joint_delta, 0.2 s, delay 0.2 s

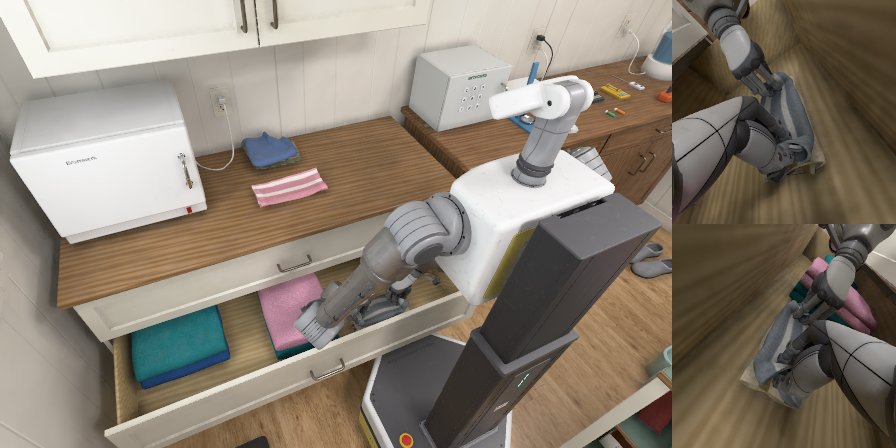R joints 37 21 -113 63 -29 0 72, 346 -2 40, 0 -3 -100, 5 100 -3, 7, tips 16 37 134, 26 60 136, 6 62 135, -11 55 132. L joints 8 33 -55 62 -86 32 85, 347 176 40, -1 2 -100, -16 99 2, 4, tips 17 -39 134, 26 -58 136, 6 -61 136, -12 -54 130. Torso joints 680. Base. Camera -358 633 1375, 63 -31 -71, -42 -91 3

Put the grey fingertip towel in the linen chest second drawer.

R504506497505501498502513t498490499i499514500m500514500r500522501 L501505500502498500503514t498511500i500484500m500487499r500478502 B500500500
